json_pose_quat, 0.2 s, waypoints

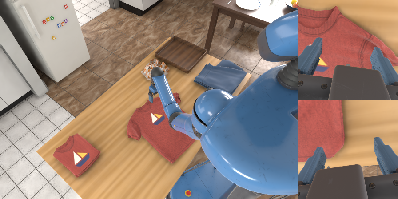R 338 -22 70, 6 4 -100, 43 -90 -1, 91. L 603 142 70, 1 0 -100, 27 -96 0, 92. Base. Camera -169 560 1213, 54 -25 -80, -45 -89 -2
{"right": {"position": [0.338, -0.022, 0.070], "rotation": [0.014, -0.974, -0.222, -0.035], "gripper": 0.091}, "left": {"position": [0.603, 0.142, 0.070], "rotation": [0.001, -0.991, -0.134, -0.006], "gripper": 0.092}, "base": [0.000, 0.000, 0.000]}

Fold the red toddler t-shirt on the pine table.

{"right": {"position": [0.316, 0.013, 0.059], "rotation": [0.007, -0.984, -0.177, -0.012]}, "left": {"position": [0.607, 0.144, 0.060], "rotation": [0.002, -0.989, -0.145, -0.004]}}
